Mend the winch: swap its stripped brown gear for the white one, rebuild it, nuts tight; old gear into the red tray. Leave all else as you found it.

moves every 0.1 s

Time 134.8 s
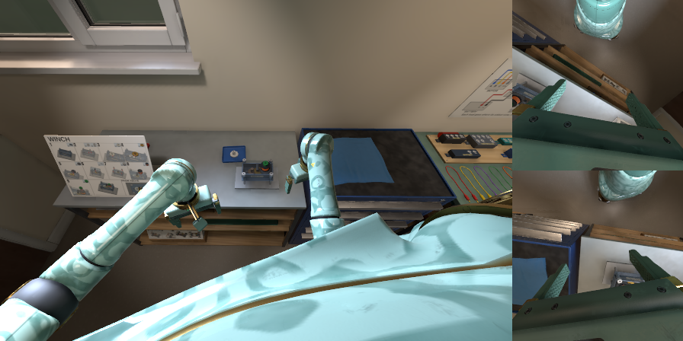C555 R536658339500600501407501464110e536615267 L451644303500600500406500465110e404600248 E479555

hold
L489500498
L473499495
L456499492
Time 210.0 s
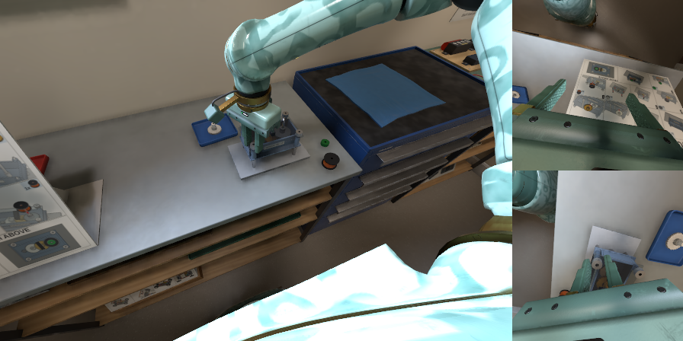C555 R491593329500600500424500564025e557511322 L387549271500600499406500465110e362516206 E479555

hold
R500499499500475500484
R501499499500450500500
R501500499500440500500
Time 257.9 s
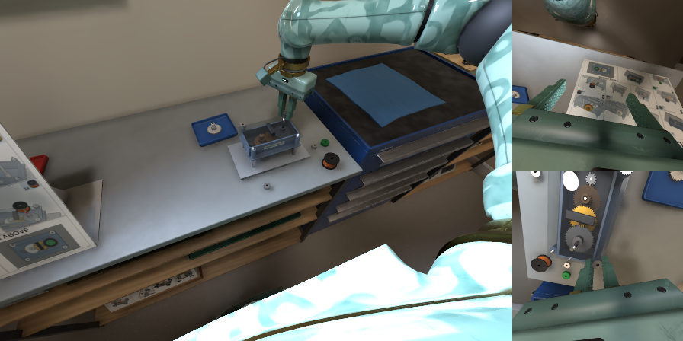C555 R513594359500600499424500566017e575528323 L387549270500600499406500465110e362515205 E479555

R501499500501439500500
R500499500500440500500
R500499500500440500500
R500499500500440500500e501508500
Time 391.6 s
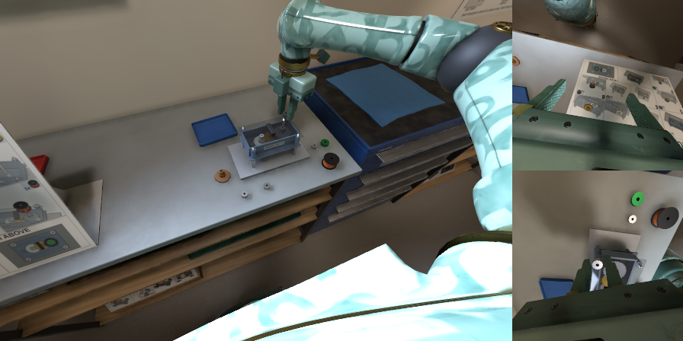C555 R514593359500600500575500433024e576538323 L387549271500600499406500465110e362515206 E479555

R500500500500441500500
R500500500500440500500
R500500499501440500500
R500499499501440500500
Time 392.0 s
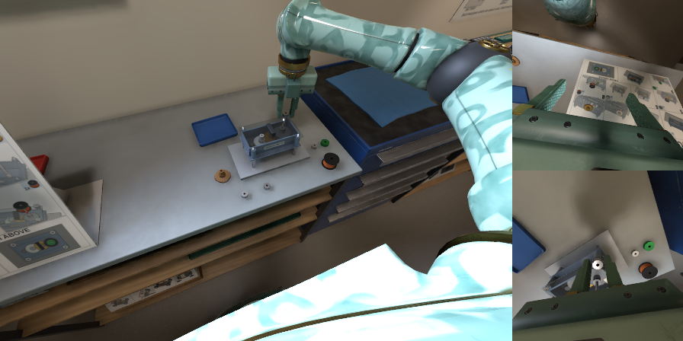C555 R514593359500600500600500505024e576544323 L387549270500600499406500465110e362515206 E479555

R500499500500440500500e499508500
R500500500500440500500
R500500500500440500500
R500499499500440500500
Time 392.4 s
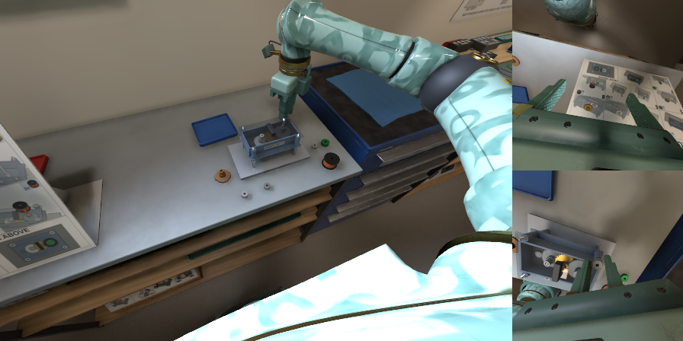C555 R514593360500600500559500581024e576548323 L387549270500600499406500465110e362515206 E479555

R500499499500444500500
R500500499500465500500
R501500500500487500500
hold
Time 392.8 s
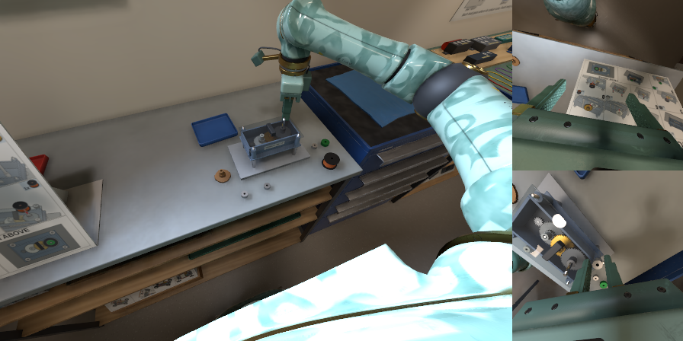C555 R514593360500600500509500600024e575551323 L387549270500600499406500465110e362515206 E479555

hold
R500500499500525500484
R500500499500550500500
R500499500500560500500
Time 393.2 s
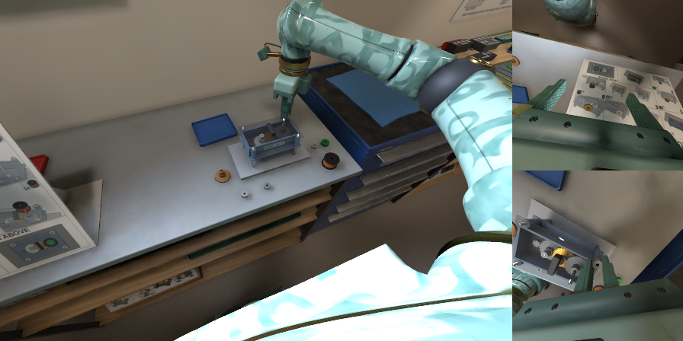C555 R514593359500600500553500585016e575549323 L387549270500600499406500465110e362515206 E479555

R500499500500560500500
R500499500500560500500
R500499500500560500500
R500499500500561500500
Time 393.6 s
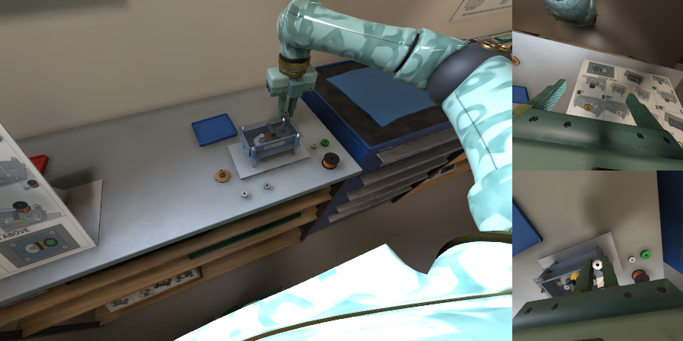C555 R514593359500600500599500512016e576544323 L387549270500600499406500465110e362515206 E479555

R500499500500560500500
R500499500500560500500
R500499500500560500500
R500499500500560500500
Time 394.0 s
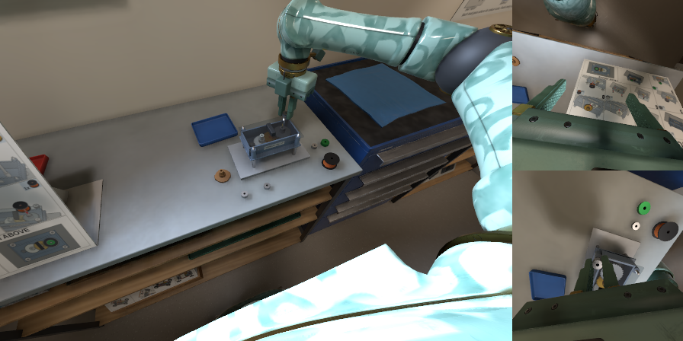C555 R514593359500600500572500430016e576539323 L387549270500600499406500465110e362515206 E479555

R500499500500560500500
R500499500500560501500
R500499500500560501500e500485499
R500499500500560500500
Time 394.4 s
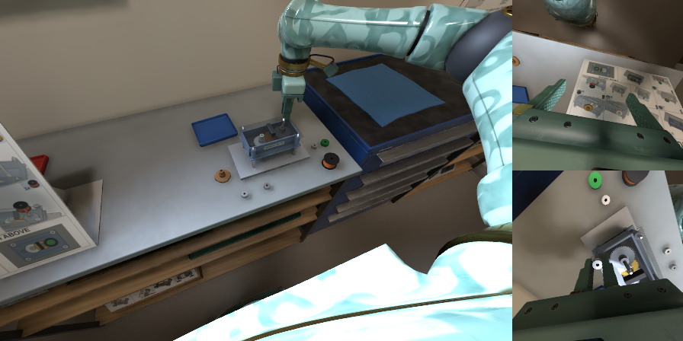C555 R513594359500600500491500400016e576534323 L387549271500600499406500465110e362516206 E479555

R500499500500560500500
R500499500500560500500
R500499500500560500500
R500499500500560500500
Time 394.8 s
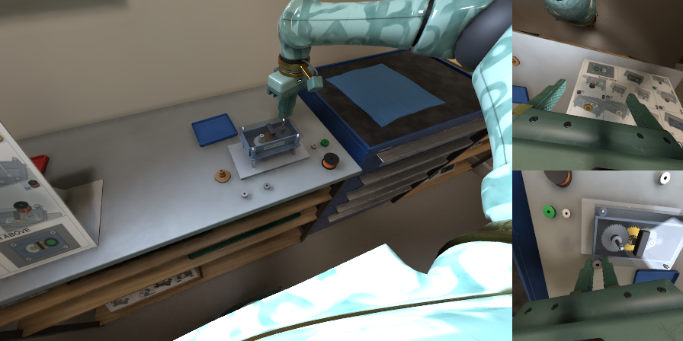C555 R513594359500600500417500445016e575529323 L387549271500600499406500465110e362515206 E479555

R500499500500560500500
R500499499500560501500
R500499499500560501500e497484498
R500499499500560500500
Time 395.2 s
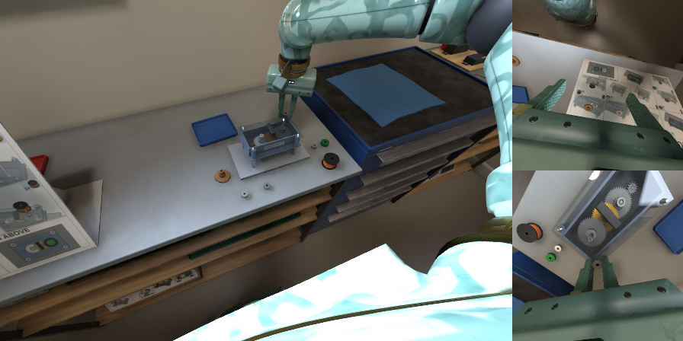C555 R513594359500600500405500530016e574523322 L387549270500600499406500465110e362515206 E479555

R500499499500560500500
R500499499500560500500
R500499500500556500500
R500499500500536500500
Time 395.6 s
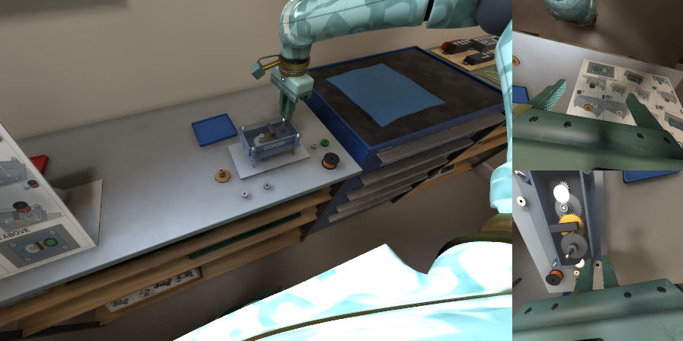C555 R513594359500600500458500591016e571517322 L387549270500600499406500465110e362515206 E479555

hold
hold
hold
R500499499500475500510
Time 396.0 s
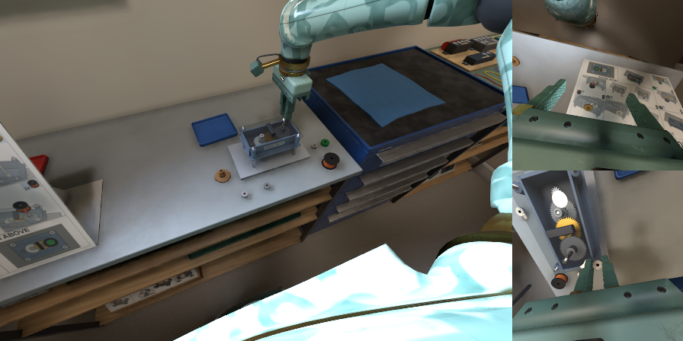C555 R513594359500600500458500591017e571516322 L387549270500600499406500465110e362515206 E479555

R500499499500450500509
R501500500500440500500
R501500500500440500500e505511501
R500500500500440500500
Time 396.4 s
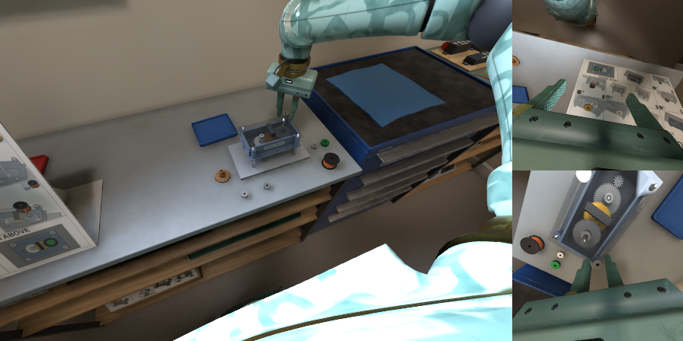C555 R513594359500600500407500537025e574522322 L387549270500600499406500465110e362515206 E479555

R500500499500440500500
R500500499500440500500
R500500500501440500500
R500500500501440500500
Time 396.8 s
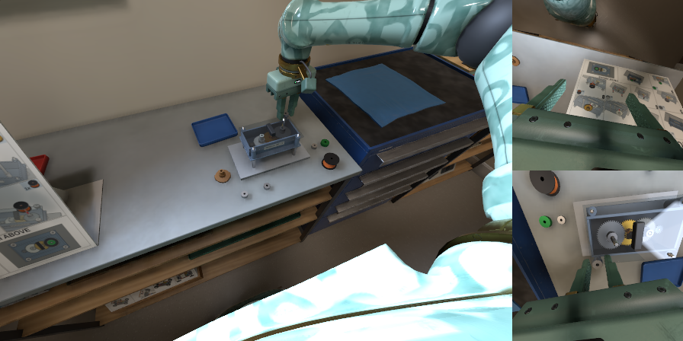C555 R513594359500600500413500451025e575528323 L387549271500600499406500465110e362515206 E479555

R500499499500440499500
R500499499500440499500
R500500500500440500500
R501500500500440500500
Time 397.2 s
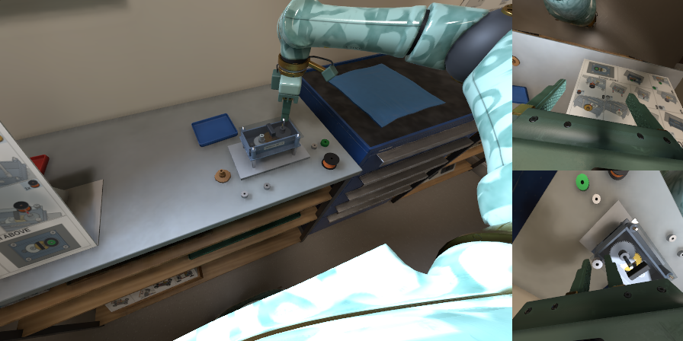C555 R513594359500600500484500401025e576534323 L387549271500600499406500465110e362515206 E479555

R501500500500440500500
R500500499500440500500e501508500
R500500499501440500500
R500499499501440500500
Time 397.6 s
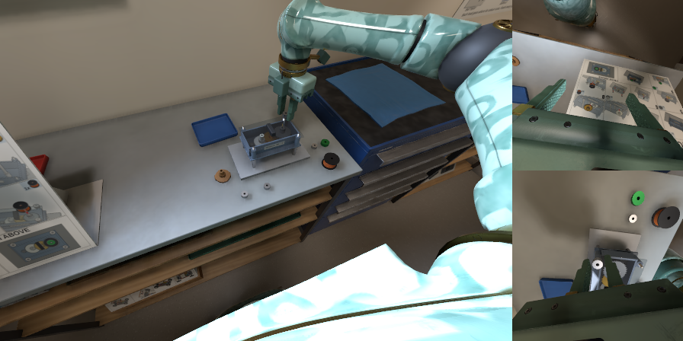C555 R514594359500600500574500433025e577538323 L387549270500600499406500465110e362515206 E479555

R500499500500440499500
R500499500500440499500
R500500500500440500500
R500500499500440500500
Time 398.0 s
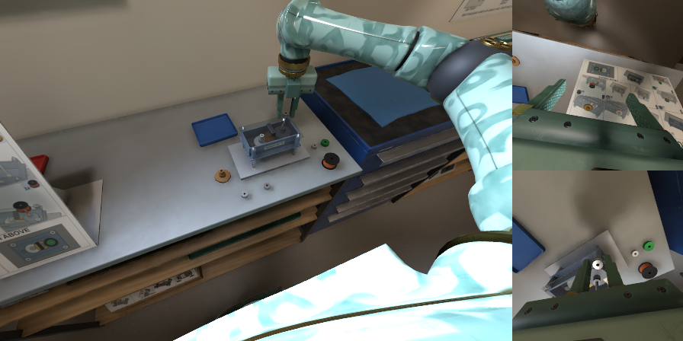C555 R514593359500600500599500516025e576543323 L387549270500600499406500465110e362515206 E479555

R500500499500445500500
R500499499500465500500
R500500500500487500500
hold
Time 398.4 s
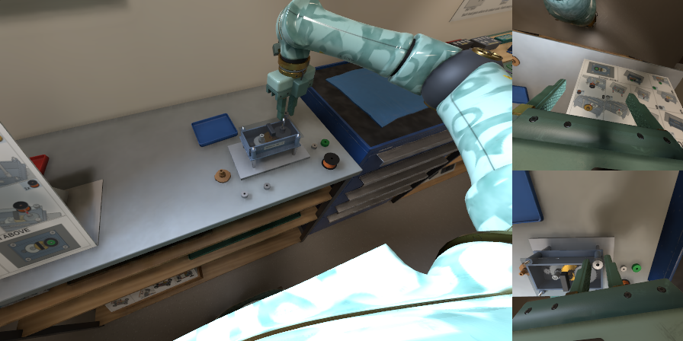C555 R514594359500600500583500555025e576546323 L387549270500600499406500465110e362515206 E479555

hold
R500499499500525501484
R500499499500550501500
R501499499500560500500
